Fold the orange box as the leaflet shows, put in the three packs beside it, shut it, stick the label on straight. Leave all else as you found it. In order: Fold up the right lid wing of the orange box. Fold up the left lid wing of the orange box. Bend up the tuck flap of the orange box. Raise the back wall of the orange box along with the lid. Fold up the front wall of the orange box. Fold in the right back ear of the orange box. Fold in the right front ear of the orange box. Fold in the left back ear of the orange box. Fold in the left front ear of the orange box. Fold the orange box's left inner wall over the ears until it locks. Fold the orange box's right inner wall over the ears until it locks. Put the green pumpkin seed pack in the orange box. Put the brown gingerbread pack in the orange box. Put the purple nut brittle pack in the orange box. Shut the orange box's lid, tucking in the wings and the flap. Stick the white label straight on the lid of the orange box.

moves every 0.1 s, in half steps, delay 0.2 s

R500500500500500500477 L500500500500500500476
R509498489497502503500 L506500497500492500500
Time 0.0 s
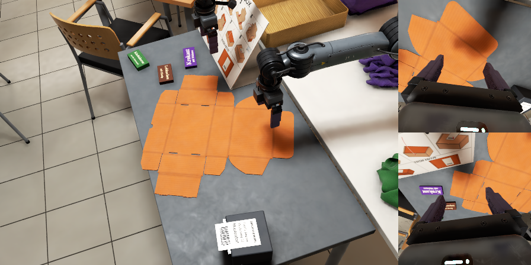C552 R483709511500600500531500405094e558668560 L529733447500600500531500405094e619676461

R523496472493504507460 L516500490500480500460
R538494455491508511460 L524502485499470499460
R545494446488510514460 L529502484499466499460
R551494437486512517460 L529502484499464499500
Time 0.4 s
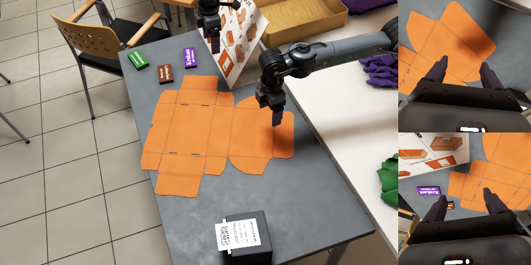C552 R487708507496600497529498404077e560669560 L531733446500600500541500409068e620676461

R558496427483514520460 L529502484499464499478
R562500420481514521500 L530502482499464499500
R564504419483514522473 L530500482499462499490
R562516423481512521500 L529502484499462499500
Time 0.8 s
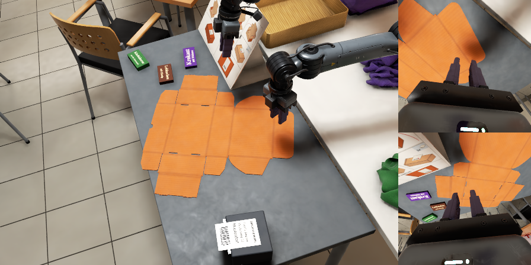C552 R497707494484598488522492403027e568672564 L537734443501600499562499421025e625676460

R558532427483512520500 L529504484499464499485
R551556437486510517500 L529508484499464499500
R539574451487508513500 L529512481499462499500
R532586461490506510500 L527520482500462500500
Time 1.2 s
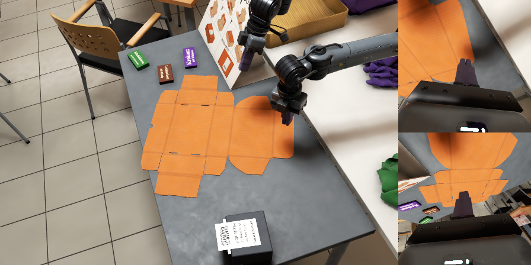C552 R511711477467592478514482403000e566673570 L543734439503600499581497442001e630676460

R526592469491506508500 L529532484500464500500
R520596475493504507500 L531550484499464499500
R520598475494504506500 L529572484499464499500
R514572483497502506500 L521562488499472499500
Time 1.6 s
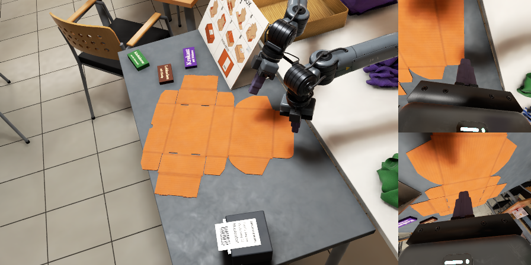C552 R518732467457586473510475404000e568673567 L551740434503600499596497471000e633676462

R506530494 L509526497
R499504501500500500500 L500504500
R499500501
hold
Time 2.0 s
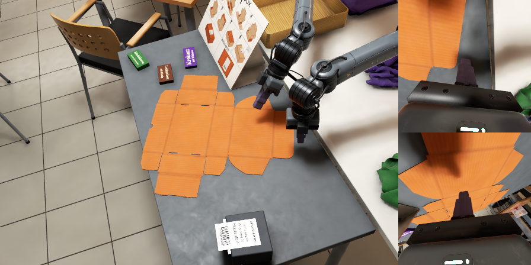C552 R521744464454584472509473404000e571672561 L554750432504600499599496487000e633676466

R501526499 L499522499
R500564497 L497556497
R501574499e501492469 L496560499
R503556500 L497538500
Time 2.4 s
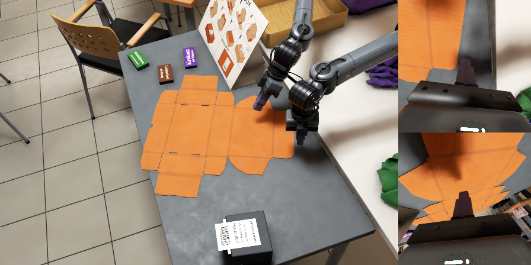C552 R521748464454584472509473404000e572672561 L554754432504600499599495487000e632676466

R503536503 L491518503
R504524504 L482506504
R501514504 L473488504
L469464505501500504500
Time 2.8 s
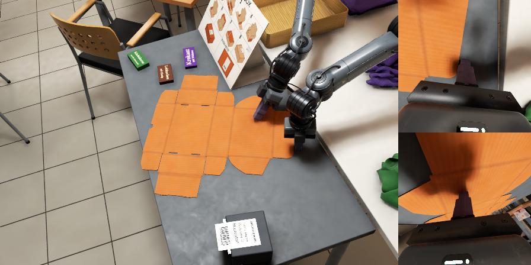C552 R521759464454584472509473404000e572671555 L554761432505600499599495487000e627676468

L467448507
R508512503 L460450511501500504500
L443454513501502507500
L433462517503502509500
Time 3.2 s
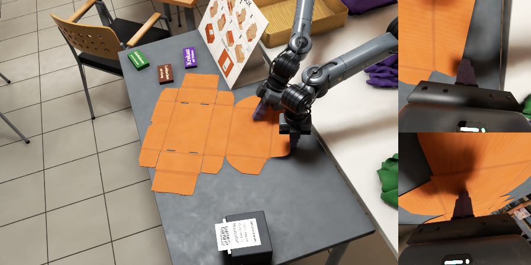C552 R520759464453584472509473404000e572671555 L548754432504600499599496487000e626676466

L429476519503500509500
L429492519
L446504508501500504500
L457514505501500504500
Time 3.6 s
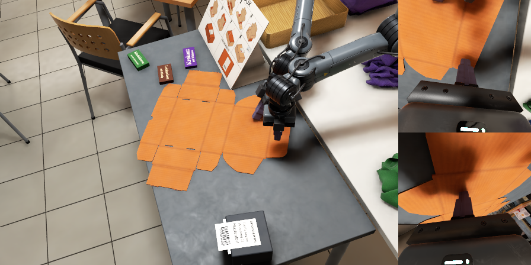C552 R520759465453584472509473404000e572671554 L534748435500600500599500487000e619676464

L477516505501500504500
hold
L521494496499500499500
L545482492499500496500
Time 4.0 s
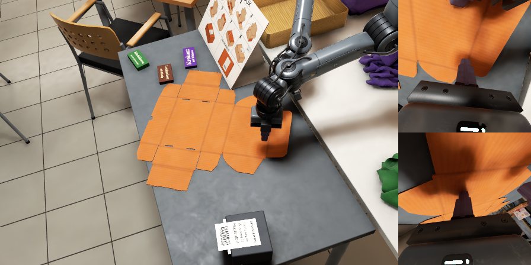C552 R520759465453584472509473404000e572671555 L526750436497600501599503487000e610674464

L560484487500504494500
L560494481500512497500
L544498474499520499500
L526496466497530497500
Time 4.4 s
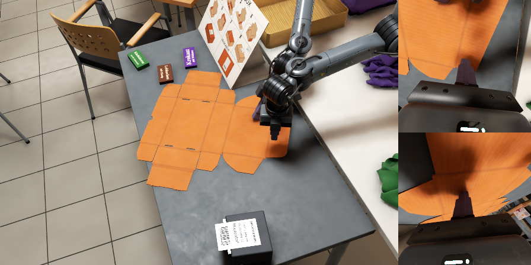C552 R520759465453584472509473404000e572671555 L533747434499600500599501485000e617675464

L510492465499534499500
L508492465499534499500
L506494466497536500500
L505494465497536500500
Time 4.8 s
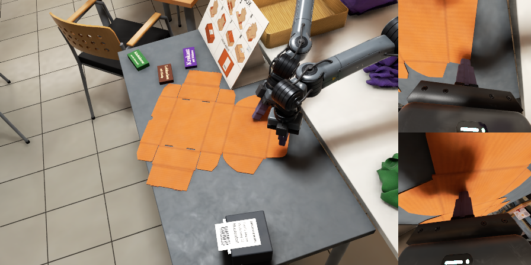C552 R520759465453584472509473404000e572671555 L540746427500600499593500462000e622676462

L501496469499534499500
L496500470499534499500
L493502473500536500500
L489504474500536500500
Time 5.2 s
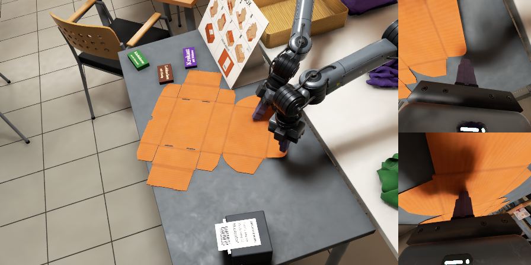C552 R520759465453584472509473404000e572671555 L539745420500600497579498439000e621676459

L481506477499534499500
L478510477499534499500
L473512481499534499500
L471514481500536497500
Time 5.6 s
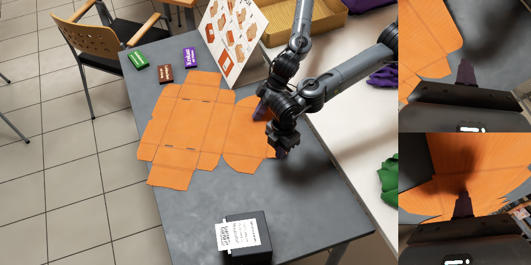C552 R520759465453584472509473404000e572671555 L535746414500600497559498420000e617675455

L468514481501536499500
L469514483500534500500
L469516485500534500500
L468516484500536497500
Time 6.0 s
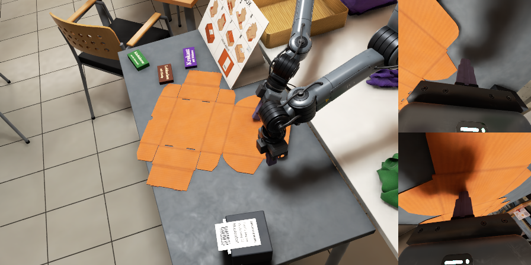C552 R520759465453584472509473404000e572671555 L529749410500600497538497408000e609673449

L465516481499536499500
L466516482500534500500
L469516483501534499500
L468514484500536497500
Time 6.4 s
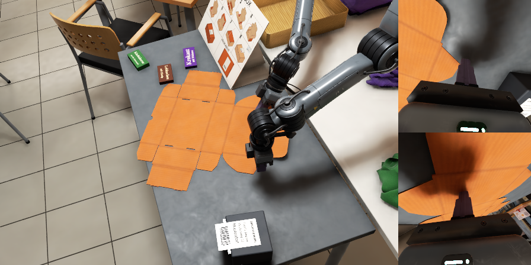C552 R520759465453584472509473404000e572671555 L520753406500600497508497400000e600669442

L479510487499526499500
L493504493
hold
hold
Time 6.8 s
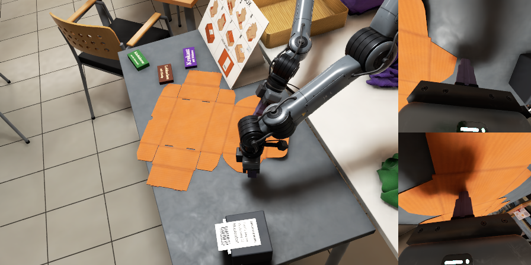C552 R520759465453584472509473404000e572671555 L514755403501600496487497401000e590663436

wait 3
L507502499
L508502500
hold
hold
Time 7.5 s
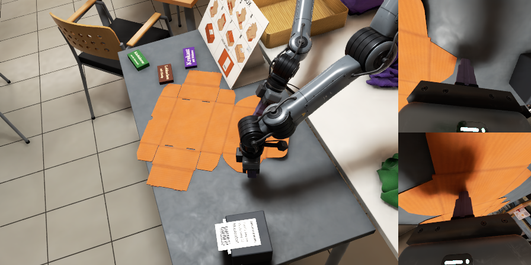C552 R520759465453584472509473404000e572671555 L514755403500600496487497401000e590663435

L499504501500502500500
L477516508500510500500
L457528513500518500500
L463528511500514500500
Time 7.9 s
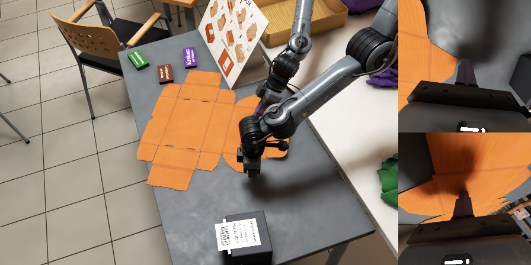C552 R520759465453584472509473404000e572671555 L514756403500600496487497401000e590663435

L487522504500506500500
L506514509
L510506519
L509488524e546542519
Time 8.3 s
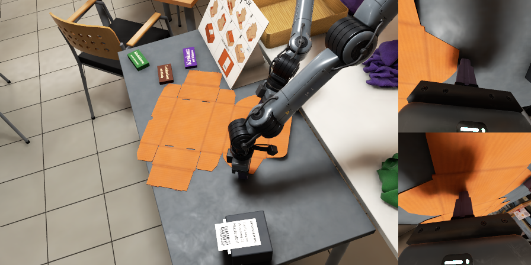C552 R520759464453584472509473404000e572671555 L507761406500600497477497403000e575653434

L509464524503500500500
L512454536504502499500
L516458548506502497500
L519470563
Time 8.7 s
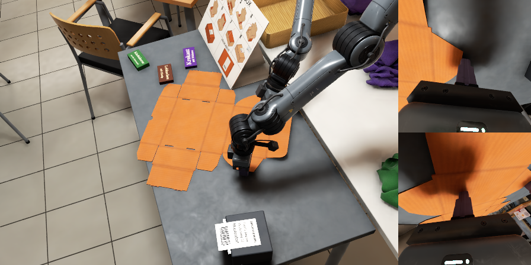C552 R520759464453584472509473404000e572671555 L507757408500600496478496403000e583660437

L523482573509500497500
L525498584517500497500
L524510580526500495500
L520522564528500492500
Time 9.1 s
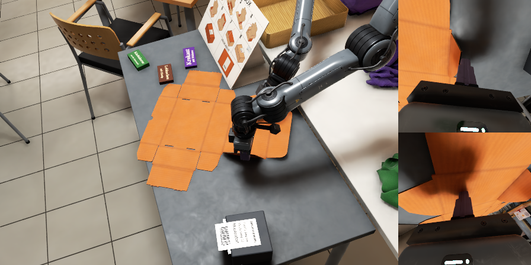C552 R520759464453584472509473404000e572671555 L509748415500600497477497403000e592666443

L517538555530500491500
L515544544523500495500
L512542530
L508530517504500499500
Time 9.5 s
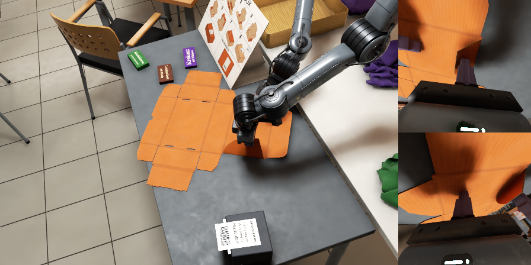C552 R520759464453584472509473404000e572671555 L513753433505598518478519404000e590667450

L506512506501500499500
hold
hold
L500484489496500501500
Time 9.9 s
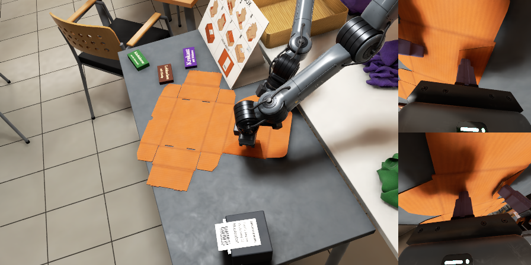C552 R520759464453584472509473404000e572671555 L514758437506597523478524405000e587666450

L496460473491500503500
L494454456483500503500
L491460442473500504500
R508502500 L491450442473500507500
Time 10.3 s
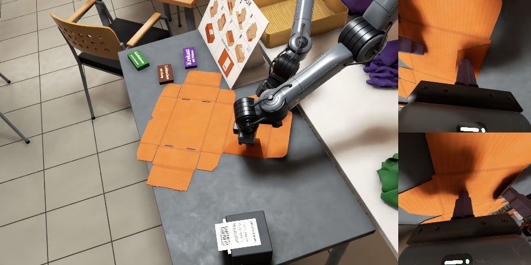C552 R520759464453584472509473404000e572671554 L514754435505598520478521405000e589667451

R506486497 L492434449480500505500
R504454496 L493448467489500503500
R497422497 L495478486
R497410500 L499496499
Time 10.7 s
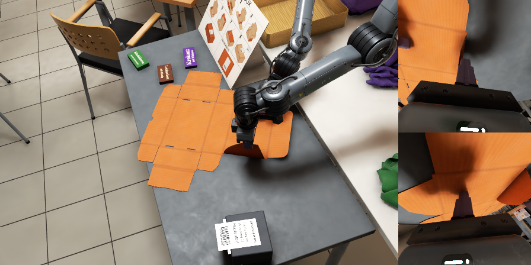C552 R522758464454584472509473404000e572671555 L512742422501600502477502403000e595668447

R501410501e483504531
R500436500e481500521
R497474500
hold
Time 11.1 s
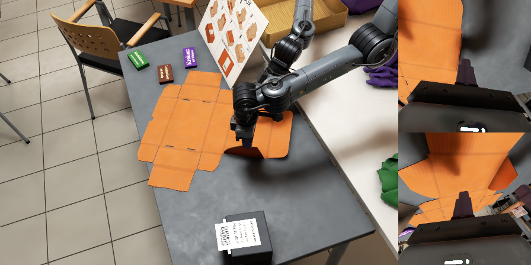C552 R521742464454584472509473404000e571673562 L511739421501600500477501403000e595668447

hold
hold
hold
hold
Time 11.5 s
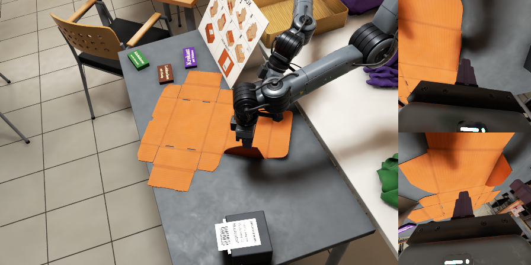C552 R521736464454584472509473404000e569672563 L511739421501600500477501403000e595668447

L496500501
hold
L497500500
hold
hold
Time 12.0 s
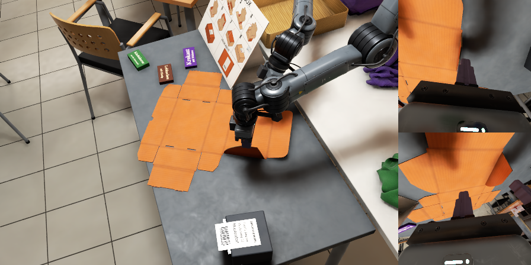C552 R521736464454584472509473404000e569672563 L510739421501600500477501403000e594668447

B500501499
B500508496
B499521490
B498535483
B498546477
B499554474
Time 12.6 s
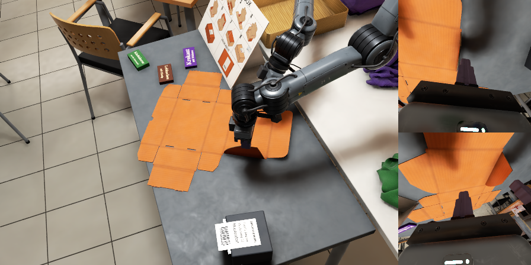C552 R521736462454584473508473404000e571672560 L510739420501600501476501403000e594668443

L499500499 B499559471
B498560470
B498558471
B499552474
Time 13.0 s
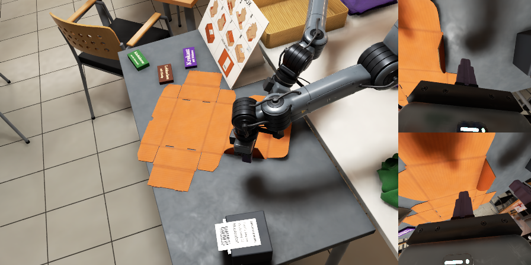C552 R525736447452584476500473404000e582672542 L510739406501600500468501405000e596668423

B499543478
B499531484
B499519491
hold
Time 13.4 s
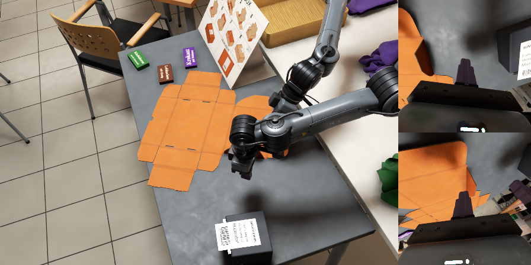C552 R526736432450584480492473404000e591672522 L508739392501600500461500408000e595668403

hold
hold
hold
hold
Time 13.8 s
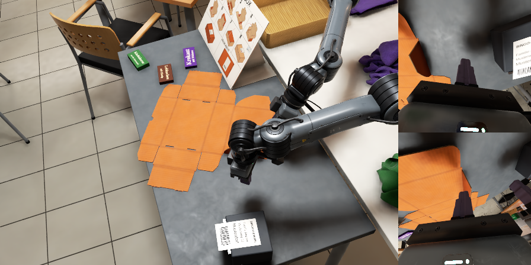C552 R527736430450584481491473404000e593672518 L508739390501600500459501409000e595668399

hold
hold
R501510544506502492500 L504500535503508503500
R503520586509504483500 L506500569504518504500
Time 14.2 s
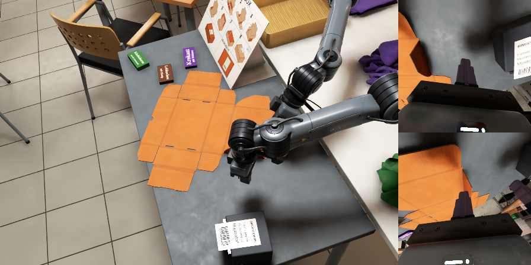C552 R527736430450584481491473404000e593672518 L508739390501600500459501409000e595668399

R504524610512504480500 L508504589507520504500
R504522605512504480500 L508502586507520504500
R503520598510504479500 L509500578506520506500
R504522599510504479500 L509502578506520506500
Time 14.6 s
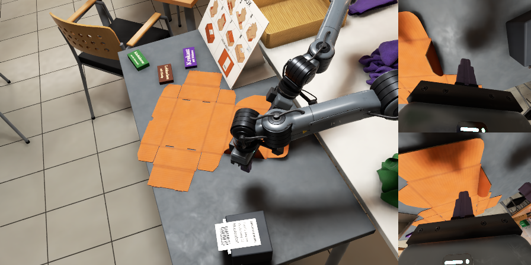C552 R527739446458590487486480403000e597674527 L509739402498600504450502413000e598670404

R505522603512504480500 L509502581507520504500
R504522602512504480500 L507504582507520504500
R503520600512504480500 L506508581506520506500
R503520600512504480500 L509512581507518504500
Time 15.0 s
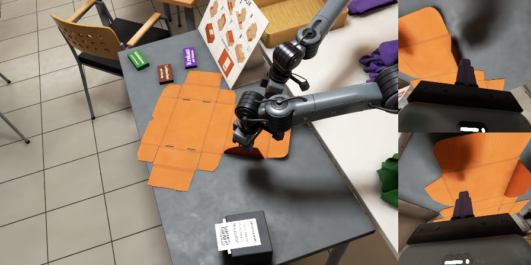C552 R528744468472596496481490402000e604675534 L511740420495600508437504422000e601671409

R504520602512504480500 L510522577507518504500
R505518595512504480500 L507530568506518506500
R503510555507502487500 L505520540
R500504517
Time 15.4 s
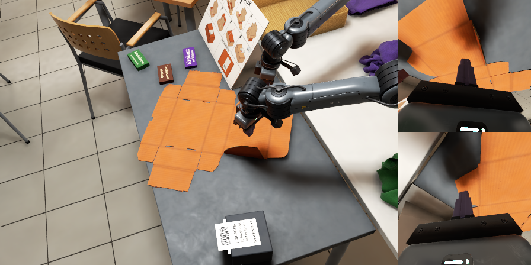C552 R529749490487599505478502403000e610675537 L513743438493599514426504433000e602671413

hold
R500500497 L500500500
R500504500 L500506503
R499534501 L500540503
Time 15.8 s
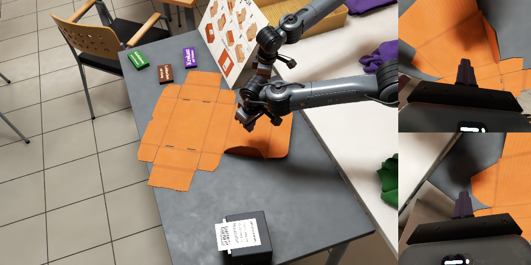C552 R529750498493599508477506403000e610675537 L513745443492598515423504436000e602671414

R497562500500498500500 L503574503
R499554499 L506570500
R499530496 L506546500
R499514487 L503530500
